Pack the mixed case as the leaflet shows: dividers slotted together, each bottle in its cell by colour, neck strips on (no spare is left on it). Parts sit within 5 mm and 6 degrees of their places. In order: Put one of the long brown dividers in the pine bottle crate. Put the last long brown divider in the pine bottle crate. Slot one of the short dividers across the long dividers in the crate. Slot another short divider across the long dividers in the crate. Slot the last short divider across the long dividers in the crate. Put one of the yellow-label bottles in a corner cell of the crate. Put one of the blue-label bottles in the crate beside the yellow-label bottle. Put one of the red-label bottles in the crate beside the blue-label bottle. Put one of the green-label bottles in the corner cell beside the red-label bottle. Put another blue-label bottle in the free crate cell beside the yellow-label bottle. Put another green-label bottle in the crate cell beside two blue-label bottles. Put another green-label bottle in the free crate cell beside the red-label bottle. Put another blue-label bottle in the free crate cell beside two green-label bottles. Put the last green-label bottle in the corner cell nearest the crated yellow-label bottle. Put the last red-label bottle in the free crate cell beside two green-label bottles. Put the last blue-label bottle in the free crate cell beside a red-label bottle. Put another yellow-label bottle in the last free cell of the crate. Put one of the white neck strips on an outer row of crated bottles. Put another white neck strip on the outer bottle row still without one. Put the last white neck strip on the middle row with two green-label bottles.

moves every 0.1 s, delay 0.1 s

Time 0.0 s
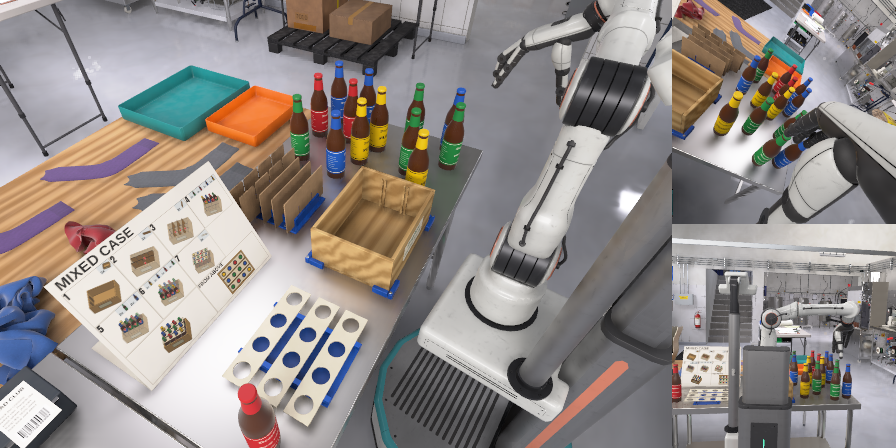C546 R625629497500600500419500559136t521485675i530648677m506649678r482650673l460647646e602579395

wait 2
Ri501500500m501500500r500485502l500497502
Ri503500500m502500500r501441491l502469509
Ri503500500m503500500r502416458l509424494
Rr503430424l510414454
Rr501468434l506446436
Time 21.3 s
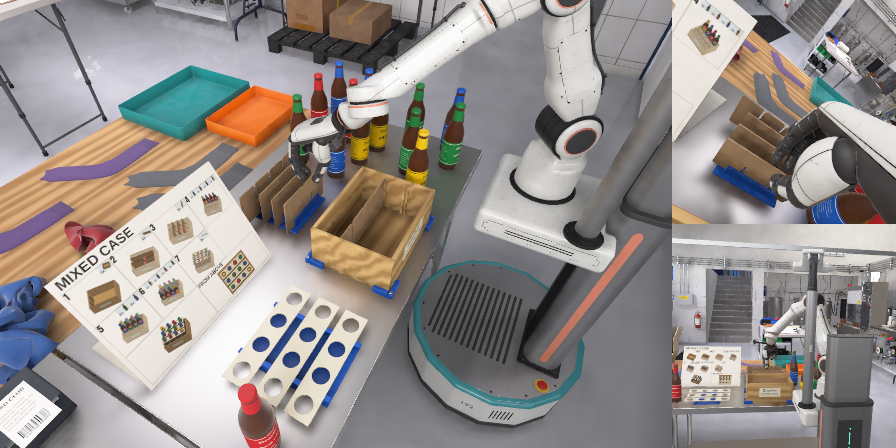C546 R482675470495600504413494548013t521549677i534583678m509583678r486557594l470555585e605558464

R456499526500500502500
R457500525
R458502525
R466506520
R477509514
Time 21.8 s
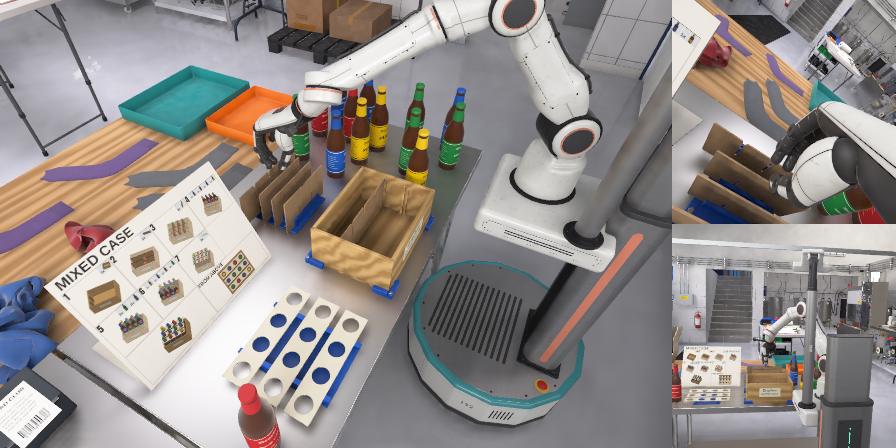C546 R458676484496600504413494548013t521549677i534583678m509583678r486557594l470555585e587569468

R489506507
hold
hold
hold
hold
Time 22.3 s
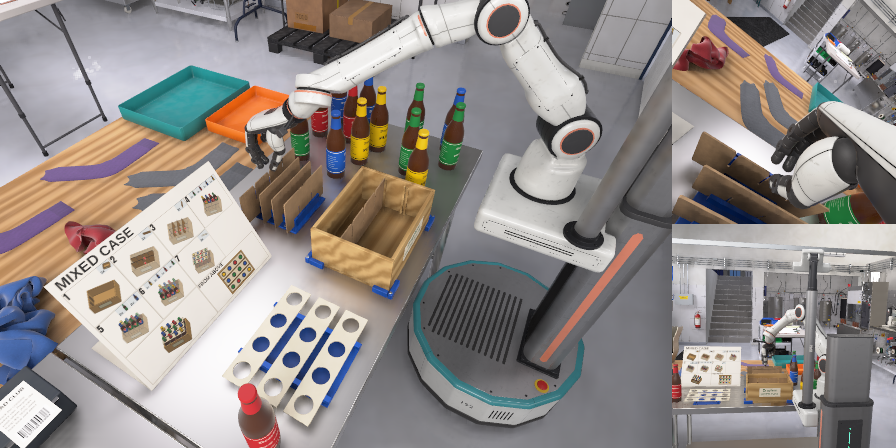C546 R453678486494600504413493548013t521549677i534583678m509583678r486557594l470555585e582573470

hold
R501507500500499501500
R500515500
R501519500
R501516500
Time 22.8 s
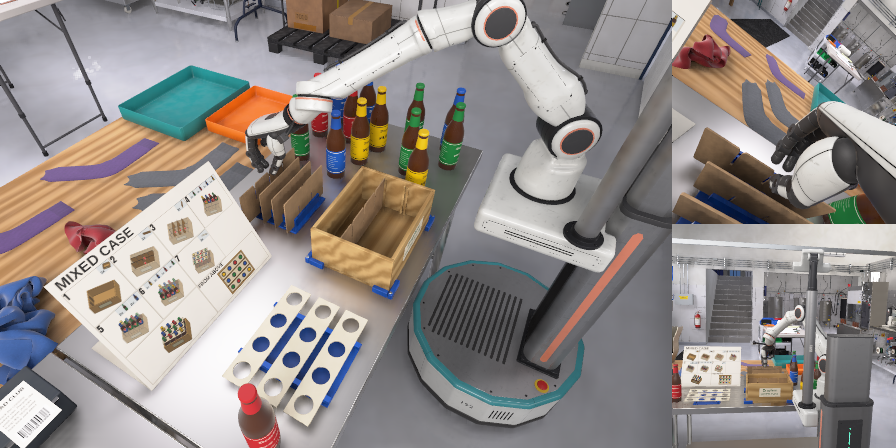C546 R453683486493600504412492548013t521549677i534583678m509583678r486557594l470555585e581574470

R501508500500500501500
hold
R502499501
hold
hold
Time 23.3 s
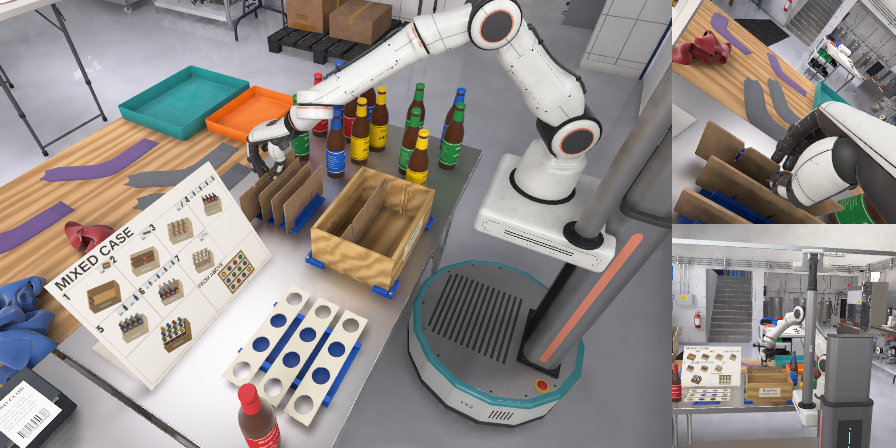C546 R453687486493600504412492548013t521549677i534583678m509583678r486557594l470555585e579576470

Rt500503500i500499500m500498500
Rt500505500i500496500m500496500
Rm500496500
Rt500505500i500496500m500496500
Rt500504500i500496500m500496500
Rt500504500i500496500m500496500
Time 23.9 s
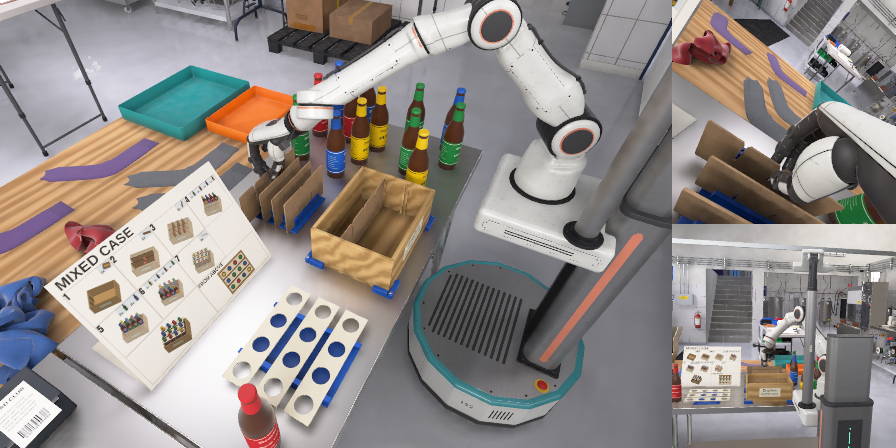C546 R453687486493600504412492548004t522554677i534579678m509579678r486557594l470555585e579576470

Rt500499500i500496500m501500500
Rt500505498i499499499m500498499l500500499
Rt501515495i498495498m499494497r500500496l500501497
Rt502524491i497492496m499490495l501500496
Rt503524491i498490496m499489495r500500496l501501496
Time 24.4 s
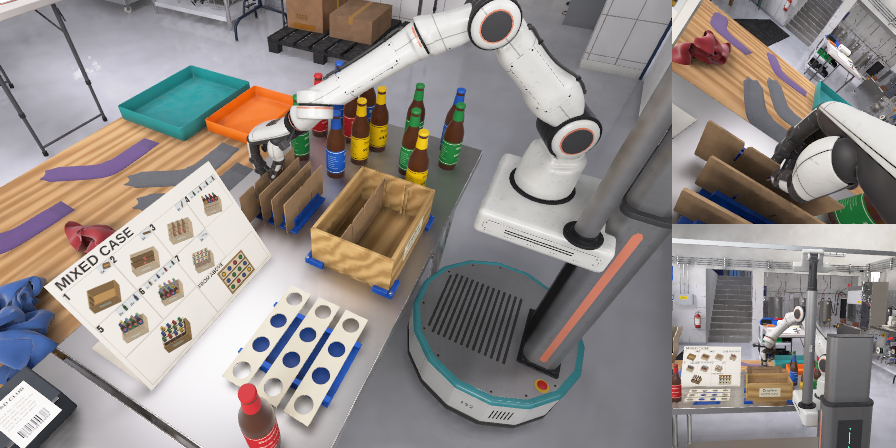C546 R453687486493600504412492548000t521556676i534577678m509577678r486557593l470555584e579576470

R501497500i498489496r500500496l501501496
R501488500m499489494r500500496
R501476500r500501496l500501497
R502463500r499501496l500501497
R502456500
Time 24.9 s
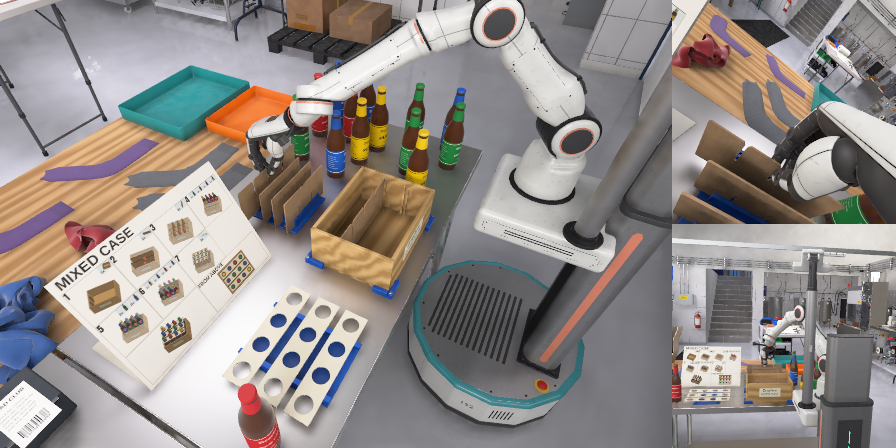C546 R453682486493600504412492548000t521558676i534576678m509576677r486557586l470557578e581574470

R502453501m499490495r499501496l500501497
R501455501
R501464500r500501497l500501497
R501473500r500502498l500501498
R502486500
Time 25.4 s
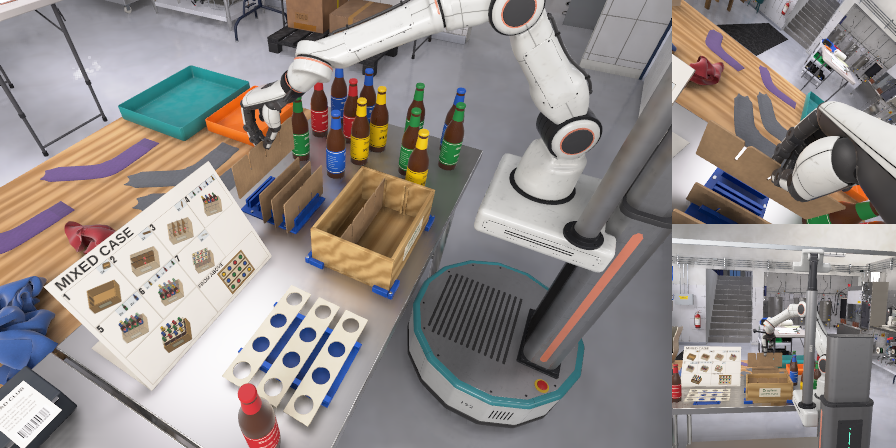C546 R453659486492600504413491548000t521558676i534576678m508576677r486558581l469559573e588568469

hold
R501499501
hold
R503497500
R511492495
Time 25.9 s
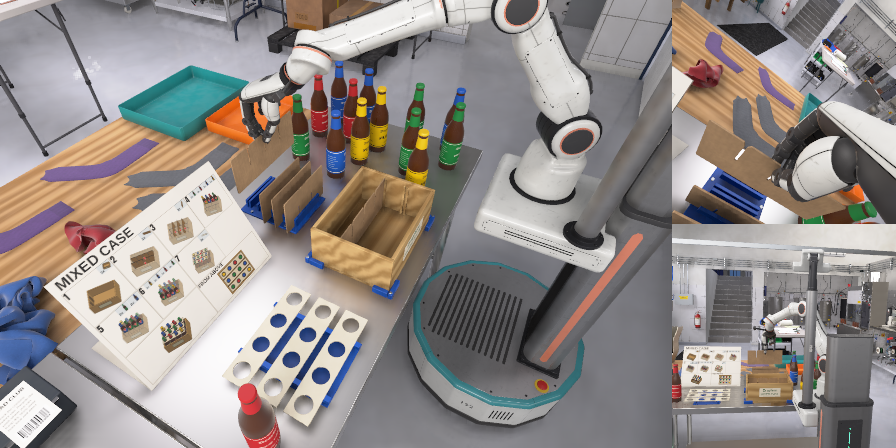C546 R453656486493600504412492548000t521558676i534576678m508576677r486560580l469559572e589568469

R522488488
R534489481
R543493476
R546496474501500499500
R547498474
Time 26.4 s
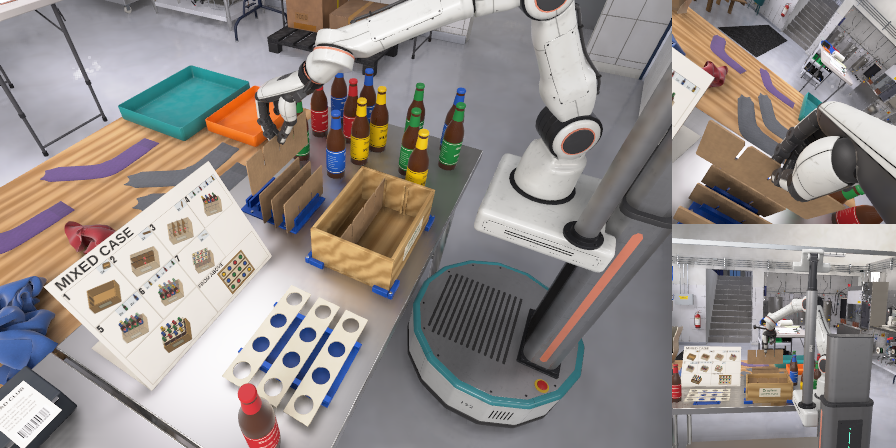C546 R467652478492600504413491548000t521558676i534576678m508576677r486560580l469559572e602559467

R548499474501500498500
R548498474
R548498473
R548499474500500498500
R548499473
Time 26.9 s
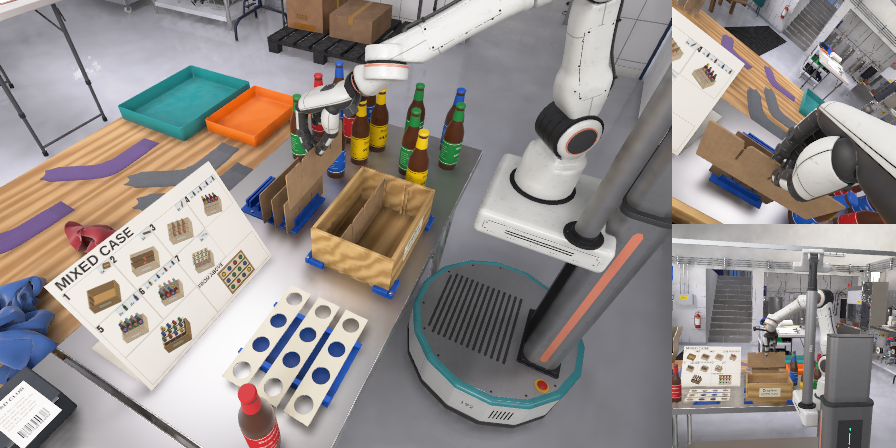C546 R492651464491599506413489547000t521558676i534576678m508576677r486560580l469559572e623552465

R547498474501499498500
R547498474
R548499474
R547500474500500497500t502523491i497489495r500501499
R545502475
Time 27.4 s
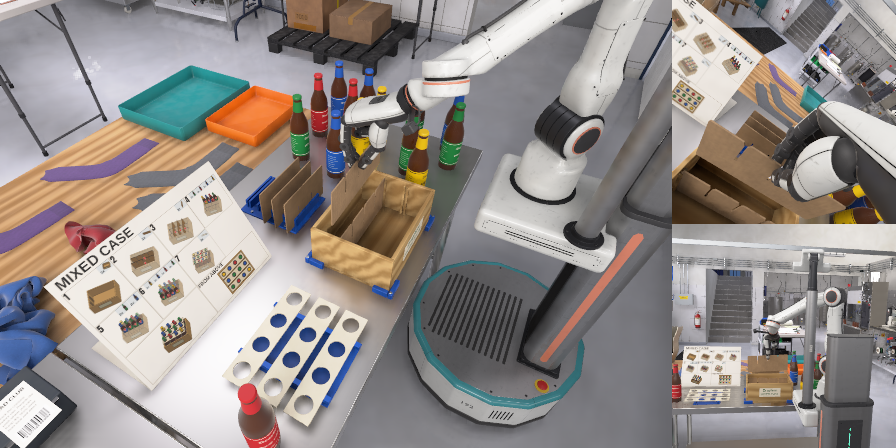C546 R518650449491599508412488546000t521558676i534576678m508576677r486560580l469559572e643550468

R536507480
R526510486500500498500
R512508493
R504503498
hold
